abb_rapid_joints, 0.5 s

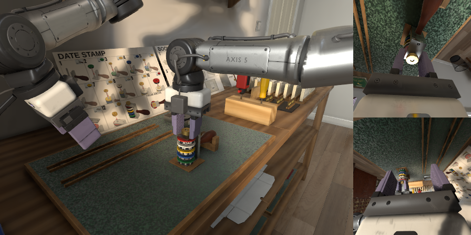R joints 60 17 -75 48 78 -98 29, 566 -183 978, -44 0 -90, 1 -100 0, 80. L joints 45 4 -89 90 45 -88 98, 345 -95 932, 0 0 -100, -19 98 0, 34. Torso joints 550. Base. Camera 719 208 1157, -69 -62 -37, -67 74 1
T_ROB_R: MoveAbsJ [59.9,17.2,-75.1,48.4,77.7,-97.7,29.2], vmax, fine, tool0;
T_ROB_R: g_MoveTo 79.5;
T_ROB_L: MoveAbsJ [44.7,3.8,-89.3,89.6,45.1,-87.5,97.8], vmax, fine, tool0;
T_ROB_L: g_MoveTo 33.8;
Set_torso [549.6];
Set_base [0.0,0.0,0.0];

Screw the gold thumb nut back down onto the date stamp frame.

T_ROB_R: MoveAbsJ [59.9,17.2,-75.1,48.3,77.6,-97.7,29.2], vmax, fine, tool0;
T_ROB_L: MoveAbsJ [37.9,3.2,-81.1,89.7,37.8,-92.9,132.7], vmax, fine, tool0;
T_ROB_L: g_MoveTo 17.9;
